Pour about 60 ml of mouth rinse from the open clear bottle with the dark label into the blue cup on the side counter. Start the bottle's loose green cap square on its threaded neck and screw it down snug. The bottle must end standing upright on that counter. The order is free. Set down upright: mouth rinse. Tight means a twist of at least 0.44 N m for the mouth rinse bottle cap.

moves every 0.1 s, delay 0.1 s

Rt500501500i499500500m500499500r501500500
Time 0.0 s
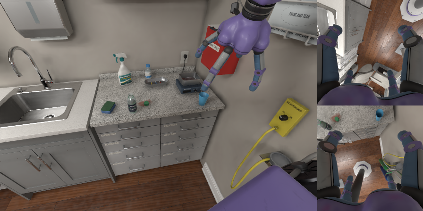C540 R561554367500594535571525434196t500390679i609500679m500609679r391500679 L387553260482593531595526480195t500610679i610500679m500390679r390500679 E473540

R499503503500498499500t500512500i488500500m500488500r512500500
R498508507500495497500
R495515512499492496500t500510500i489500500m500489500r511500500
R492521516499490495500t500506499i490500499m500490499r510500499
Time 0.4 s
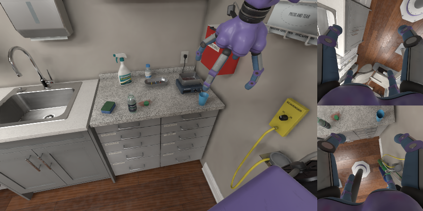C540 R560556369501594535575522438177t500402679i598500679m500598679r402500679 L387553260482593531595526480195t500610679i610500679m500390679r390500679 E473540

R489529517498487495500t500505500i489500500m500489500r511500500
R487535517497486495500t500505500i489500500m500489500r511500500
R485539515496485497500t500507500i488500500m500488500r512500500
R484541512495486498500t500508500i489500500m500489500r511500500
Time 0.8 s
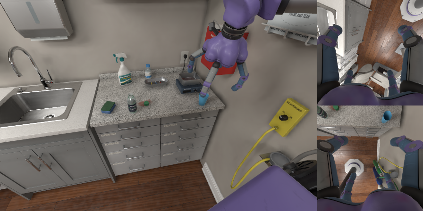C540 R555569375502595531587514452159t500408679i586500679m500586679r414500679 L387553260481593531594526480195t500610679i610500679m500390679r390500679 E473540

R484543509495486500500t500509500i489500500m500489500r511500500
R484543507495487502500t500509500i495500500m500495500r505500500
R483543505495488503500t500509500i495500500m500495500r505500500
R483543503495488504500t500509500
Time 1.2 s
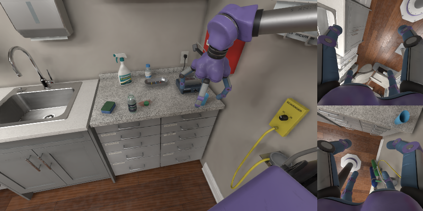C540 R549587379496597523595511469137t500419679i575500679m500575679r425500679 L387553260482593531594526480195t500610679i610500679m500390679r390500679 E473540

R482542502496488505500t500501500i494500500m500494500r506500500
R482542501496489507500t500511499i478500497m500478497r522500497
R480541499497490509500t500504500i495500500m500495500r505500500
R477539498498490512500t500517498i483500497m500483497r517500497
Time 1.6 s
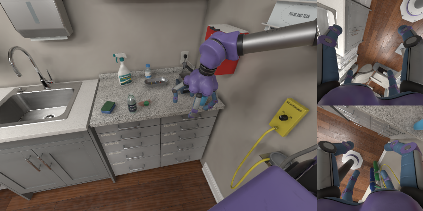C540 R541605379486598515597516485115t500428679i562500678m500562678r438500678 L387553260482593531595526480195t500610679i610500679m500390679r390500679 E473540

R476533499499491513500t500498500i512500501m500512501r488500501
R476527501500492514500
R477518503502494514500
R480510504503496514500
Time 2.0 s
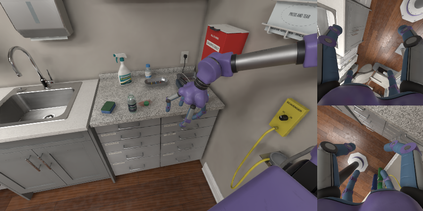C540 R530619378466594510594534496120t500430678i569500679m500569679r431500679 L387553260482593531595526480195t500610679i610500679m500390679r390500679 E473540

R484504505503498511500
R488501504502499508500
R493499503502499505500
hold
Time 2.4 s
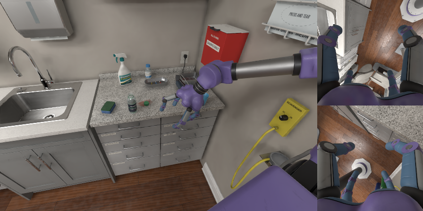C540 R524620380453588512588547501124t500428679i572500679m500572679r428500679 L387553260482593531595526480195t500610679i610500679m500390679r390500679 E473540

hold
hold
hold
E497499
E481496
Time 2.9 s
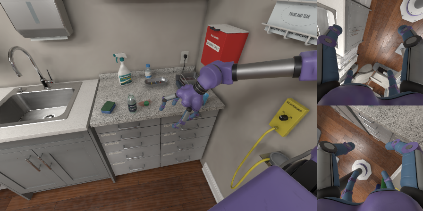C540 R523620380452587513588548501124t500428679i572500679m500572679r428500679 L387553260482593531595526480195t500610679i610500679m500390679r390500679 E473540

E453491
E419484
E389479
E370475
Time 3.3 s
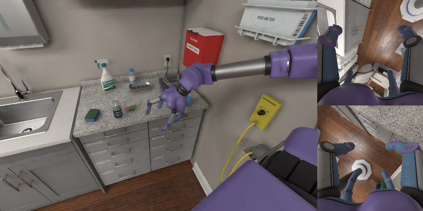C538 R498621381451587505586548516124t500428679i572500679m500572679r428500679 L384554239477593528597526496195t500610679i610500679m500390679r390500679 E464538

E365474
E373475
E395479
E428486
